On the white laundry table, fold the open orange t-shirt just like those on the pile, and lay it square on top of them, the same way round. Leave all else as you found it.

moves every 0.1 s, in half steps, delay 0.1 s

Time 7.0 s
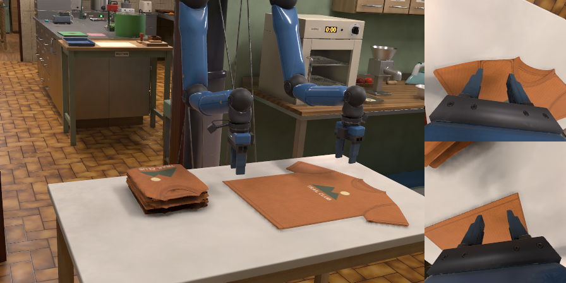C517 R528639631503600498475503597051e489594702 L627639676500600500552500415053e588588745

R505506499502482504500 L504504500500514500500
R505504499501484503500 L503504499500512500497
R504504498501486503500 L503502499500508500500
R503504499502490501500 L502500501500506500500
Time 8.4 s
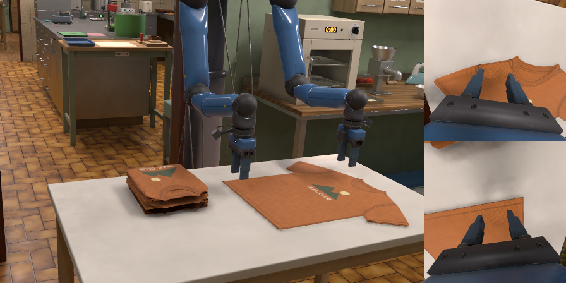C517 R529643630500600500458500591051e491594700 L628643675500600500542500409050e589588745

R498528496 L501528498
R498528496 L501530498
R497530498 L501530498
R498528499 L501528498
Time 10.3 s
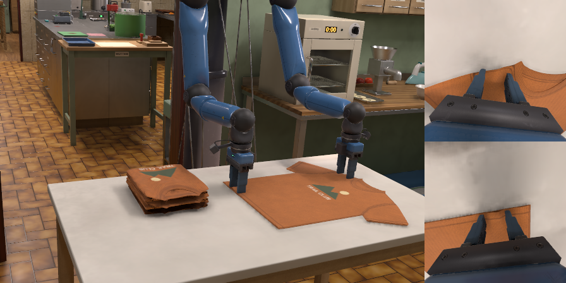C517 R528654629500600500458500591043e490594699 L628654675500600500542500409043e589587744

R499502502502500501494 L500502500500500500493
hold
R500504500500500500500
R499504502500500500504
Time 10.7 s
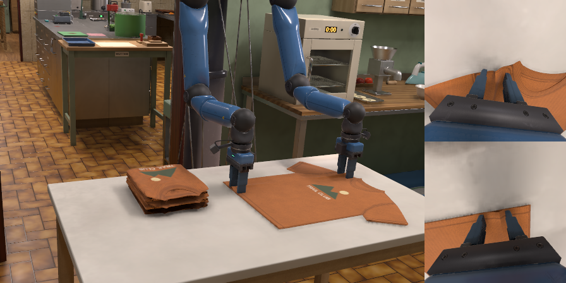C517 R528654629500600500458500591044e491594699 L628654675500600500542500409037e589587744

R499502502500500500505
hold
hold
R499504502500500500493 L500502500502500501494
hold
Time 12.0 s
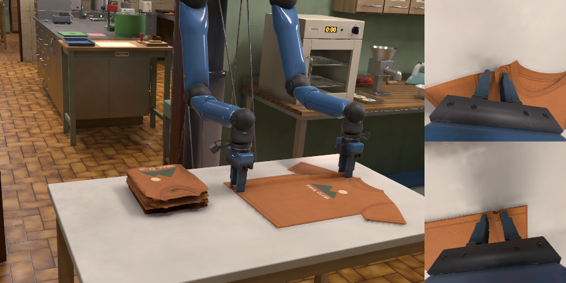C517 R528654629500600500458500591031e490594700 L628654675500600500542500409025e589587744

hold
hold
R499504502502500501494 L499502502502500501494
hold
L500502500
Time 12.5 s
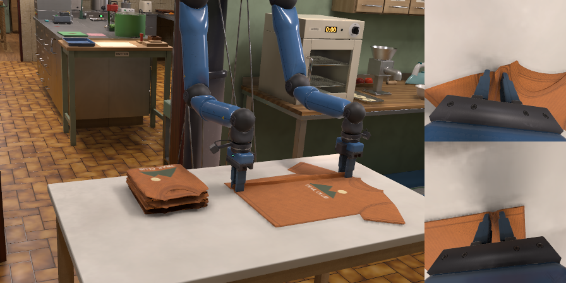C517 R528654629500600500458500591019e491594699 L628654675500600500542500409025e589587744

hold
hold
hold
R500502500500500500494 L500502500500500500493
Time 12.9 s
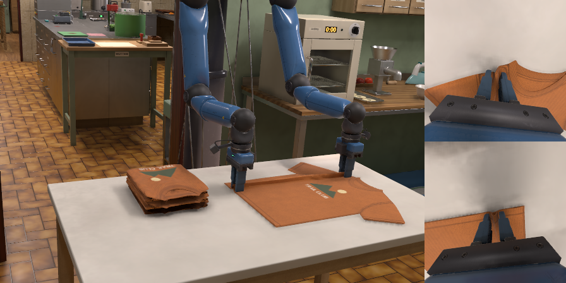C517 R528654629500600500458500591019e491594699 L628654675500600500542500409019e589587744

hold
hold
hold
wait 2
R499504502500500500494 L500502500500500500495
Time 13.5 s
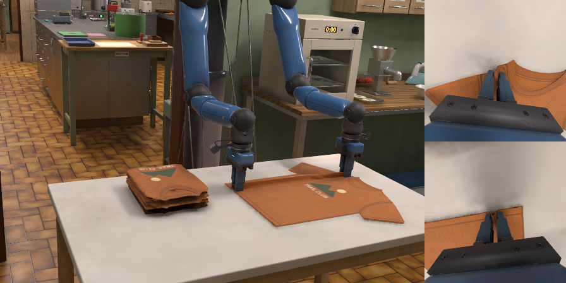C517 R528654629500600500458500591014e491594699 L628654675500600500542500409013e589587744

hold
hold
L500502500500500500504
hold
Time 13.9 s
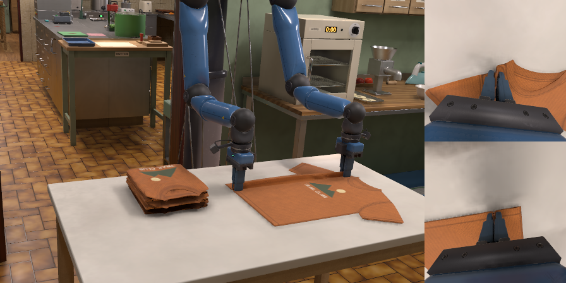C517 R528654629500600500458500591006e490594699 L628654675500600500542500409007e589587744

hold
R499504502500500500495 L500502500501500498495
hold
hold
hold
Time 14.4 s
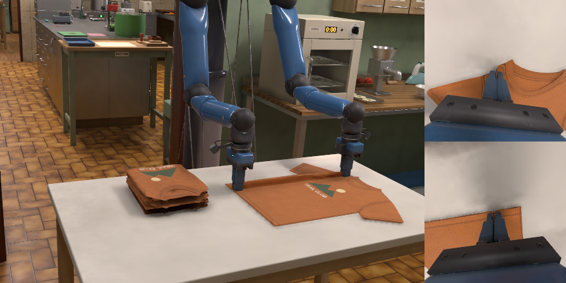C517 R528654629500600499458501591005e490594700 L628654675501600500542500409004e589587744

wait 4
R500496500 L500496500
R500488500 L501486498
R502478497498502499500 L502476497498500499500
R501468494 L503468495
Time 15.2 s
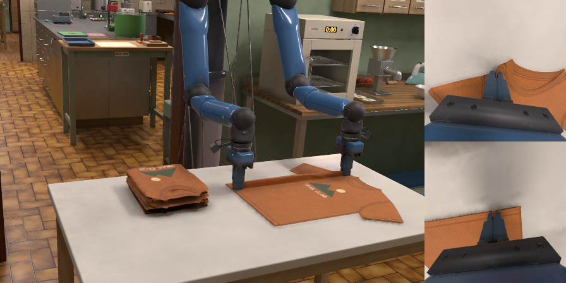C517 R528652629500600500458500591005e490594700 L628652675500600500542500409004e589587744

R501460494497500498500 L505462496497500501500
R502456492 L507456492496500500500
R503454490497500498500 L506454490497500498500
R503454488497500498500 L506454490497500498500
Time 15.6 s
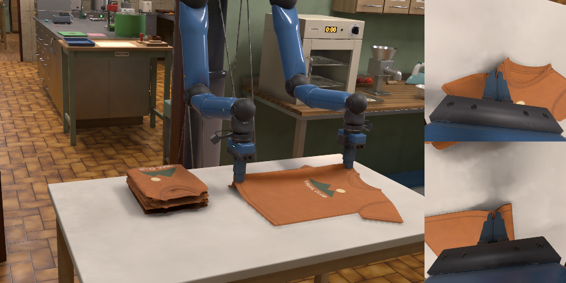C517 R529644627501600497458503591005e491594699 L629644673501600497542497409004e589587744

R504456486496500500500 L507454488495500497500
R505454487494500499500 L507454488493500496500
R506454485490500497500 L508454486492500498500
R505456484491500495500 L509454485492500498500
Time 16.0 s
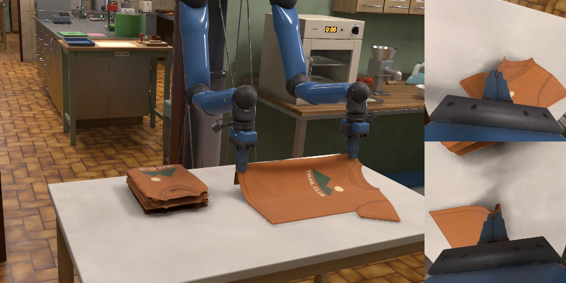C517 R530634624503600494458507591005e492593697 L631634671503600493541493409004e589587743

R506456482491500495500 L510456483491500495500
R507456481490500497500 L509458482491500495500
R510456480492500498500 L509456482491500495500
R511456478492500498500 L510456480490500497500
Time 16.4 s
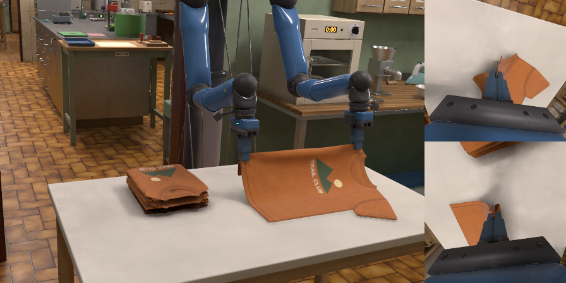C517 R531624620506599487459515590005e493593695 L633624667506599487541486410004e590586742

R509456477490500497500 L511456478492500498500
R509458477491500495500 L511458478493500496500
R508462479493500496500 L510464480493500496500
R507470484492500498500 L509468482493500496500
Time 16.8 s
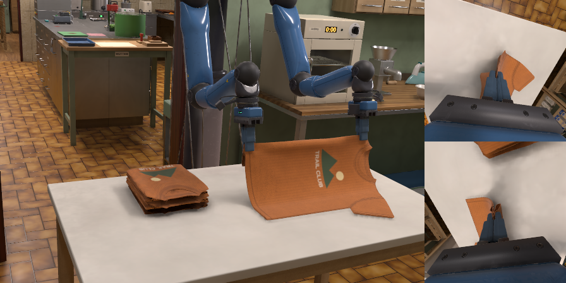C517 R533615616509598481459521589005e495591691 L635615662509598481540479411004e592584739

R505478487 L507476488495500497500
R503484490497500498500 L505484491497500498500
R502490497
R501496498 L501496498
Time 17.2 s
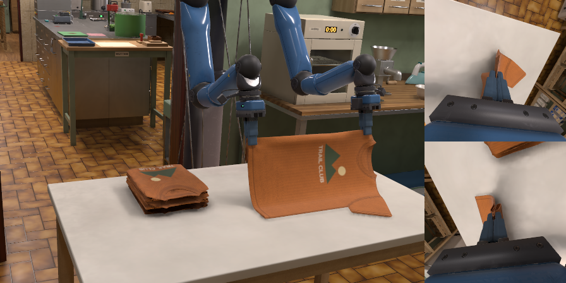C517 R535609612511597477459525588005e496590688 L636609659511597477540475412004e593583737

hold
hold
L499500502
hold
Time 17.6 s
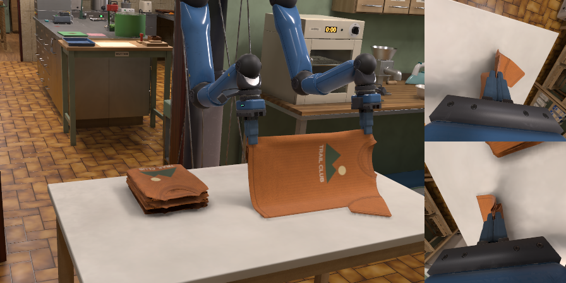C517 R535609612511597477459526588005e496590688 L636609659511597477540475412004e593583736

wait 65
R498502503 L498502503498498499500
R495506509498500499500 L498506508
R493510512496500500500 L496510511496500500500
R494514515496500500500 L494514515
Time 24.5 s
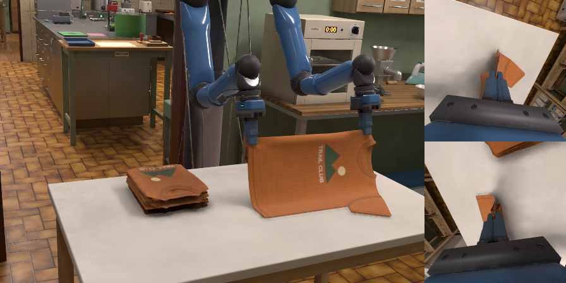C517 R535610613511597477459526588005e496591689 L636610659511597476541474412004e593583738

R491518518495500497500 L490518520497500498500
R489522522495500497500 L491520523495500497500
R487524525495500497500 L490524524493500496500
R486526527492500498500 L487528525493500496500
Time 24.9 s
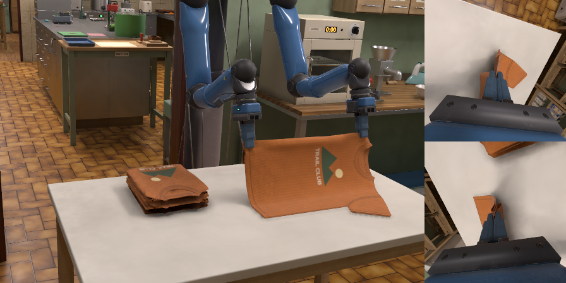C517 R533614617513596473460530587004e492593696 L634614663512596473540470413004e590587744

R486528527492502498500 L485528529493500496500
R488528528493502496500 L487528530492500498500
R488528528493500496500 L488530528494500499500
R486528527492500498500 L488530528495500497500
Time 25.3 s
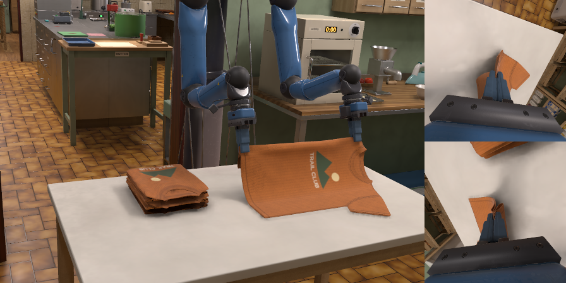C517 R530620623515594468461535585004e487595707 L631620669515594468539465415004e584591753

R486528527492500498500 L488528528493500496500
R488530528493500496500 L488528528493500496500
R488530528493500496500 L488530528493500496500
R486530527492500498500 L488530528492500498500
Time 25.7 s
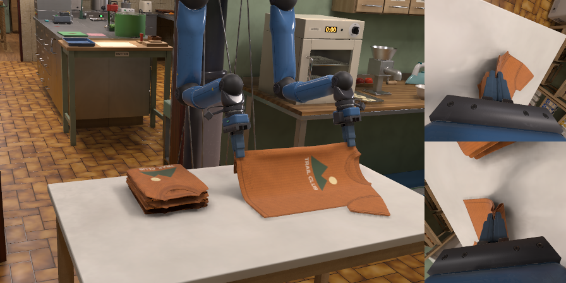C517 R527627629517592464462540583004e481595718 L629627675517592464538460417004e579594763

R486530527490500497500 L488530528490500497500
R486530527490500497500 L489530526491500495500
R486530527490500497500 L487530525491500495500
R487530525493500496500 L486530527491500495500
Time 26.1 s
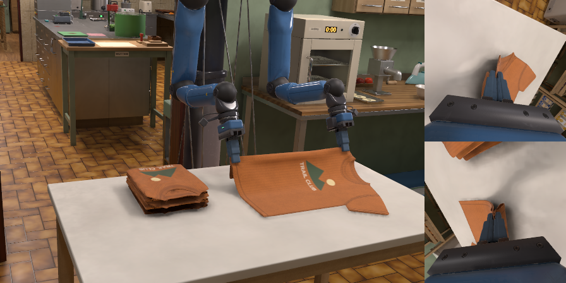C517 R525634635519589458463546581004e475594728 L626634681519589458537454419004e573595773

R489528526493500496500 L488530528492500498500
R488528528490500497500 L489528526492500498500
R486528527490500497500 L488528528491500495500
R486526527491500495500 L487528530491500495500
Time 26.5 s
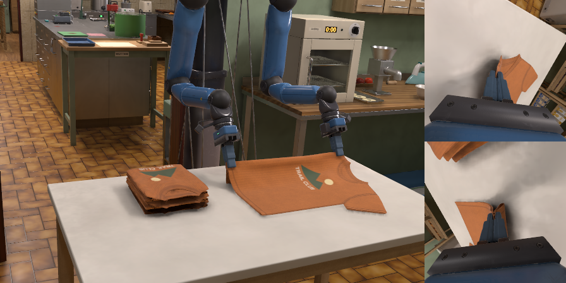C517 R522640641522585453464552578004e469591738 L623640687521585453536448422004e567595782

R485526529491500495500 L487526530490500497500
R487526530490500497500 L487524530490500497500
R488522528490500497500 L486522527491498495500
R487518525490500497500 L488518523491498495500
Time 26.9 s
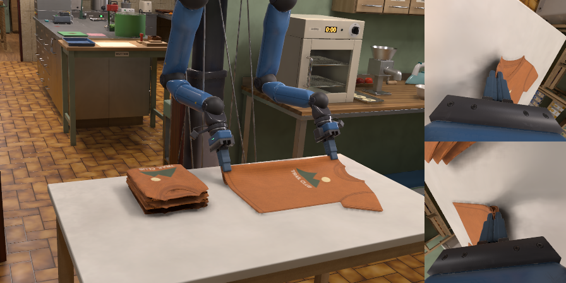C517 R519646647524581447466558574004e463588745 L620646694524581447534442426004e561594790

R489514522493500496500 L492514521493500496500
R493510516495500497500 L494512518495500497500
R493508512497500498500 L495510513497500498500
R495508509497500498500 L495506509497500498500
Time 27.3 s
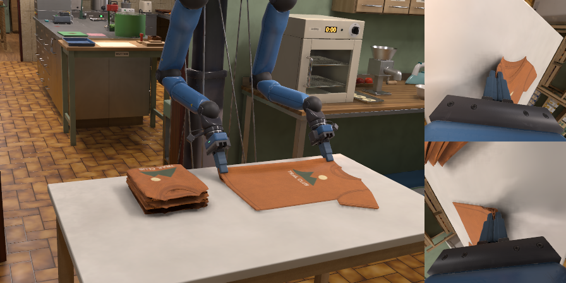C517 R517650652527578443468563571004e459585750 L618650698527578443533437429004e557592796

R497504505
L499500502
hold
hold
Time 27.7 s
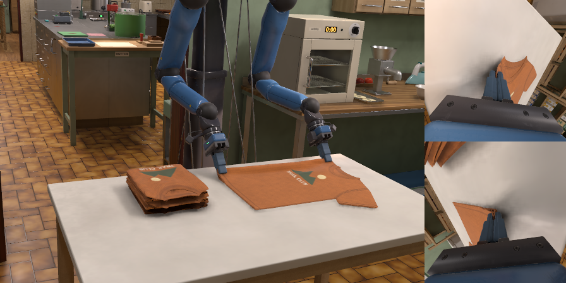C517 R516651653527577442468564570004e458584752 L618650699527577442532436430004e556592797

R500500500499500502511 L500500500500500500512
hold
R500500500500500500500
hold
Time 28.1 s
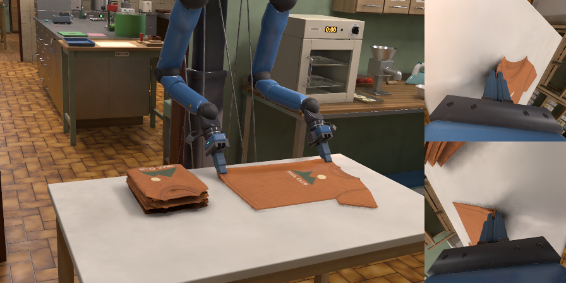C517 R516651653527577442468564570004e458584751 L617651699527577442532436430005e556592797

hold
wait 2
R497496505 L499498506
R493494512500500500503 L495494513
R491490518 L490490520500500500503
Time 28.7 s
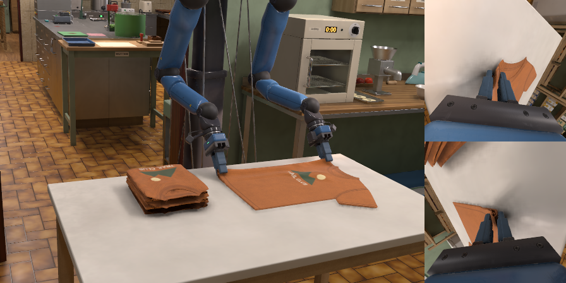C517 R516650653527577442468564570015e458584752 L617650700527577442532436430016e555592798

R490486524500500500505 L488486523500500500505
R488482523 L488482523
R489478522502500501500 L492478521502500501506
R493478516 L494478518
